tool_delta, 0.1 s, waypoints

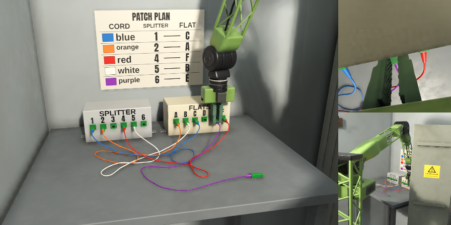R 169 393 1033, 0 100 1, 98 0 18, 11. Base. Camera 444, 0 32 95, 100 1 0

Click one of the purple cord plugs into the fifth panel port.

R515500500500500500489 B500500500
